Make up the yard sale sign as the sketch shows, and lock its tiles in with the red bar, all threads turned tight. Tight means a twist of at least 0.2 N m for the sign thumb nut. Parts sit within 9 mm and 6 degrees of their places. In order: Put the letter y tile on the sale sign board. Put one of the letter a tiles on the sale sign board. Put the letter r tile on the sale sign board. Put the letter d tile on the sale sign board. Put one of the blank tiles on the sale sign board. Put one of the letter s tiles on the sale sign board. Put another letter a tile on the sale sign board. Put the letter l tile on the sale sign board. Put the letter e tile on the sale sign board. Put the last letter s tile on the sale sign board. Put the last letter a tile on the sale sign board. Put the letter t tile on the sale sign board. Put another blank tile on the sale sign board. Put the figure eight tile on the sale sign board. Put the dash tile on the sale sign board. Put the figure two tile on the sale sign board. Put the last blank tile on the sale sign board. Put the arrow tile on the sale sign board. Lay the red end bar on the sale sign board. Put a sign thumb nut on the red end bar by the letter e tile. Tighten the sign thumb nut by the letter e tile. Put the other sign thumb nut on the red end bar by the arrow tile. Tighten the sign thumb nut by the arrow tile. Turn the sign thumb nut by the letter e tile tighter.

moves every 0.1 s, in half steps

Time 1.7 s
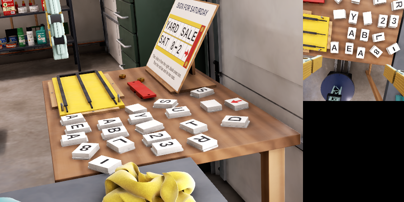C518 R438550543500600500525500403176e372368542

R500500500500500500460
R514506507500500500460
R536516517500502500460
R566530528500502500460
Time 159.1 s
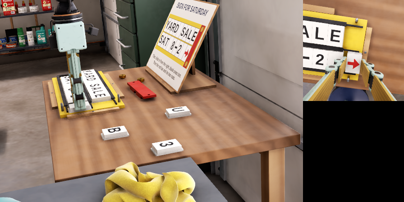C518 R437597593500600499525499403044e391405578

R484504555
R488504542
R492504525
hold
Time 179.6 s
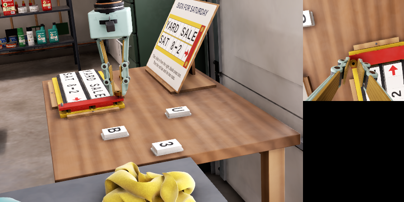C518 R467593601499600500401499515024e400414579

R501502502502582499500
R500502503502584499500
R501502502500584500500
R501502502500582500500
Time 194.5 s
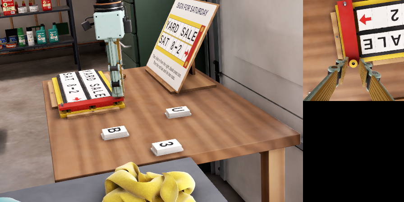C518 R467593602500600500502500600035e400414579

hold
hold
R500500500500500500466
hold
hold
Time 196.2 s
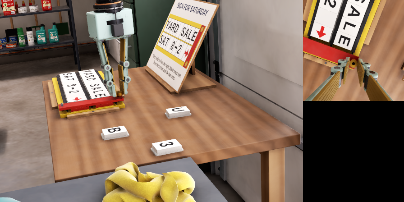C518 R467593601500600500592500539024e400414579

R500500500500580500500
R500500500500582500500
R500500500500582500500
R500500500500580500500
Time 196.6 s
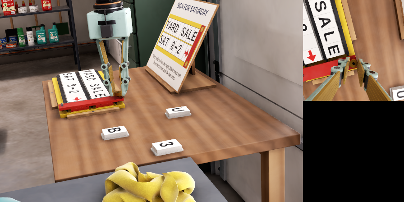C518 R467593602500600500598500478024e400414579

R500500500500580500500
R500500500500580500500
R500500500500580500500
R500500500500582500500
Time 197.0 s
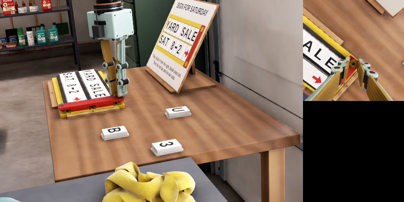C518 R467593602500600500567500426024e400414579

R500500500500582500500
R500500500500580500500
R500500500500580500500
R500500500500580500500
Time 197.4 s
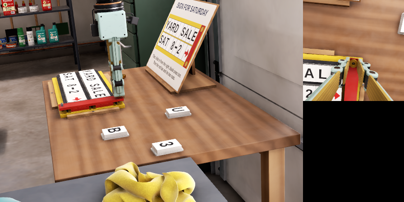C518 R467593602500600499512499401024e400414579

R500500500500580500500
R500500500500580500500
R500500500500582500500
R500500500500582500500
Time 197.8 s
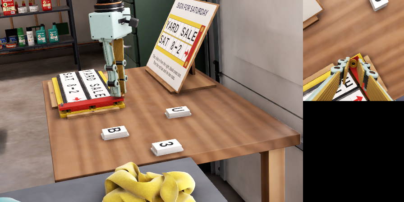C518 R467593601500600500452499412024e400414579

R500500500500580500500
R500500500500580500500
R500500500500580500500
R500500500500582500500
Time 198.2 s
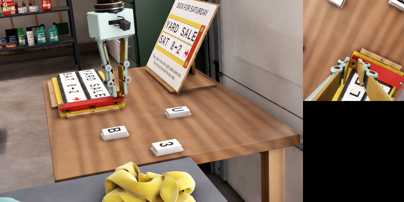C518 R467593601499600500410499455024e400415579

R500500500500582500500
R500500500500580500500
R500500500500580500500
R500500500500580500500
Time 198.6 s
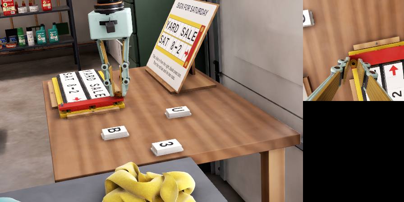C518 R467593601499600500401499516024e400415579

R500500500500580500500
R500500500500580500500
R500500500500582500500
R500500500500582500500
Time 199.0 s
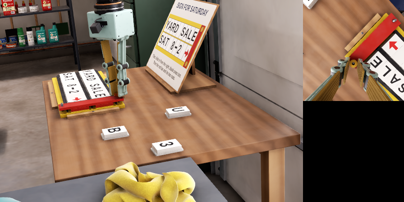C518 R467593601500600500429500570024e400414579

R500500500500576500500
R500498500500550500500
hold
hold
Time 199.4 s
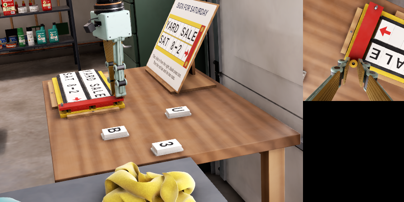C518 R467593601500600500452500588024e400414579

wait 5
R500496500500500500510
hold
hold
hold
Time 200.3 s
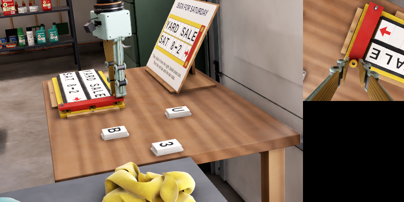C518 R467593601500600500452500588034e400414579

hold
R500502500
R500502500500484500500
R500500500500452500500
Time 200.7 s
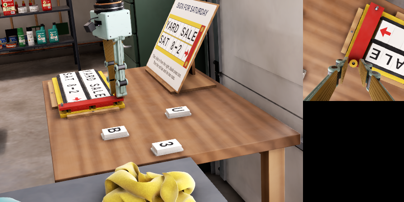C518 R467593601500600500448500586034e400414579

R500500500500428500500
R500500500500420500500
R500500500500420500500
R500500500500420500500
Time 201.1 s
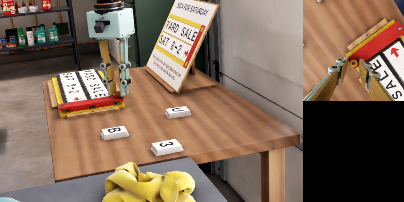C518 R467593601500600500410500544034e400414579

R500500500500418500500
R500500500500418500500
R500500500500420500500
R500500500500420500500
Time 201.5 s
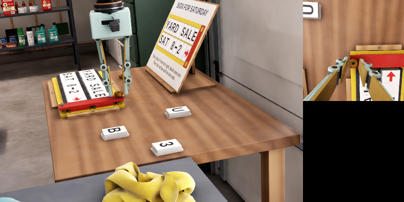C518 R468593601500600500401500483034e400414579

R500500500500420500500
R500500500500420500500
R500500500500420500500
R500500500500420500500
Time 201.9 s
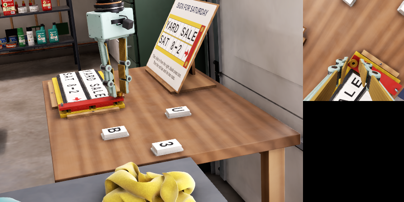C518 R468593601500600500429500429034e400414579

R500500500500420500500
R500500500500418500500
R500500500500418500500
R500500500500420500500
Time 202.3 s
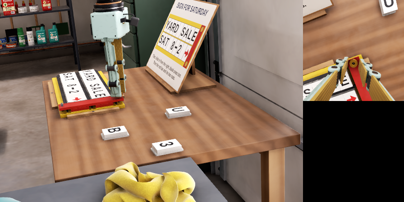C518 R467593601500600500483500401034e400414579

R500500500500420500500
R500500500500420500500
R500500500500420500500
R500500500500420500500
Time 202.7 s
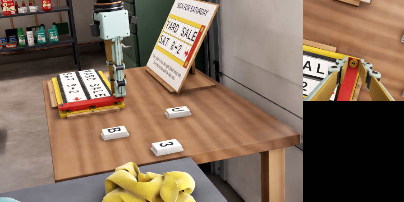C518 R467593602500600500543500410034e400414579

R500500500500420500500
R500500500500420500500
R500500500500420500500
R500500500500420500500
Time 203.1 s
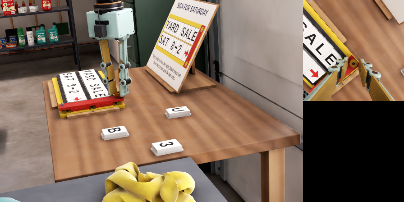C518 R467593602500600500587500451034e400414579

R500500500500418500500
R500500500500418500500
R500500500500420500500
R500500500500420500500
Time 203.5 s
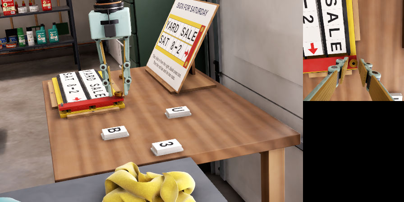C518 R467593602500600500599500511034e400414579

R500500500500420500500
R500500500502420499500
R500500500502420499500
R500500500500420500500
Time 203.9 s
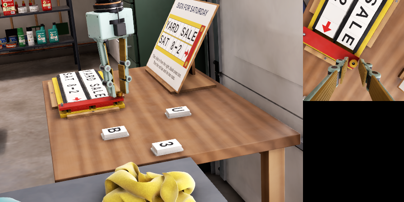C518 R467593601500600500575499566034e400414579

R500500500500420500500
R500500500500418500500
R500500500500418500500
R500500500500426500500
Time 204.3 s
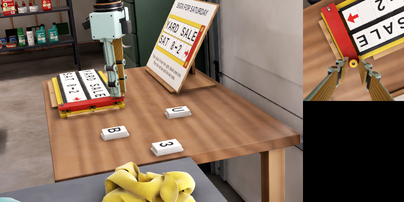C518 R467593602500600500523500597035e400414579

R500500500500454500500
hold
hold
hold
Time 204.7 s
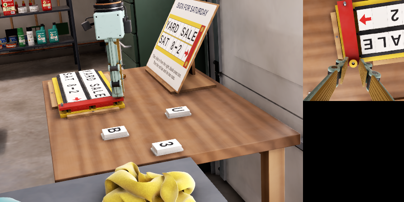C518 R467593602500600500503500600035e400414579

hold
hold
R500502500
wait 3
R500500500500500500466
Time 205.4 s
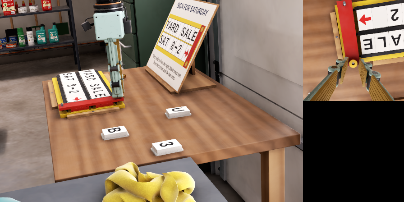C518 R467593602500600500503500600035e400414579

hold
hold
hold
hold
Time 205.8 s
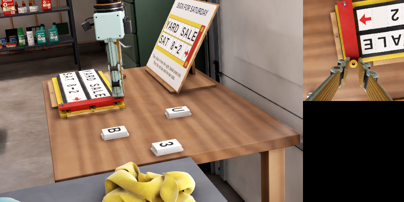C518 R467593601500600500503500600024e400414579

hold
R500500500500504500500
R500500500500534500500
R500500500500566500500
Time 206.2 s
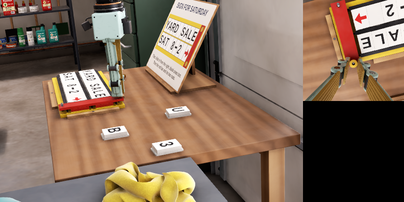C518 R467593601500600500520500598024e400414579

R501500502500578500500
R500500500500580500500
R500500500500580500500
R500500500500580500500
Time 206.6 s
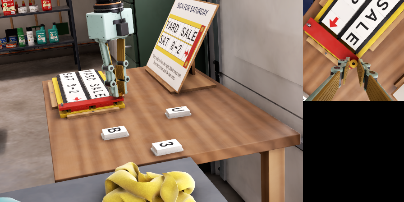C518 R467593602500600500573500569024e400414579

R500500500500580500500
R500500500500582500500
R500500500500582500500
R500500500500580500500
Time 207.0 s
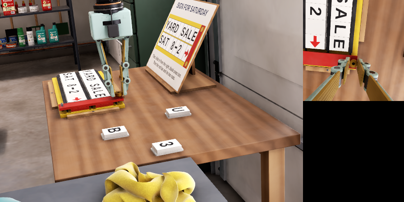C518 R467593602500600500599500513024e400414579

R500500500500580500500
R500500500500580500500
R500500500500580500500
R500500500500582500500
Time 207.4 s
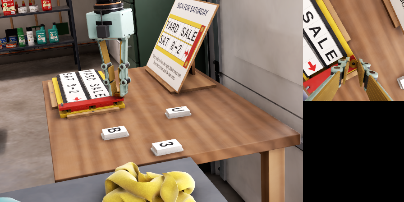C518 R467593602500600500589500454024e400414579

R500500500500582500500
R500500500500580500500
R500500500500580500500
R500500500500580500500
